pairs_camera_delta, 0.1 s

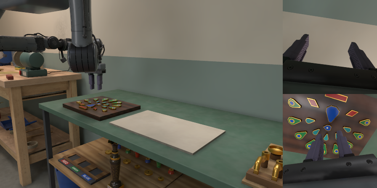R -234 -35 1114, -1 98 21, -95 -7 30, 33. L -371 -283 1363, 63 1 78, -77 -18 62, 94. Base. Camera 323, 1 -98 -21

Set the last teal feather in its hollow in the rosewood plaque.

R: position x=+4 y=-4 z=-44 rotation rx=-0.4 ry=+10.3 rz=+2.3 | L: rotation rx=+0.0 ry=-0.1 rz=+0.0 | base forward=+0 left=+0 turn_left=+0.0
